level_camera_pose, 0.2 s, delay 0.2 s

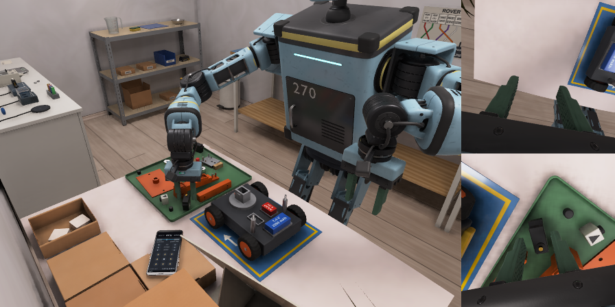R -158 664 845, -1 100 0, -100 -1 5, 36. L 286 465 562, 0 100 -1, -66 1 75, 55. Base. Camera 1517, -1 51 86, 100 2 0
R460666461499600500400499505036 L572616391500600499434501575055 B500500500

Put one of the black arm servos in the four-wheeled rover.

R460671461499600500400499506036 L571616391
